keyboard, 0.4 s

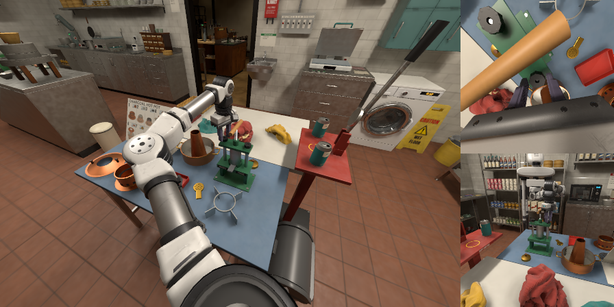R -27 409 592, 0 100 0, -72 0 -70, 37. Base. Head 7 41. Camera 675, 0 66 76, 100 0 0

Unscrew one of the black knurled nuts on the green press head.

> e8 x18
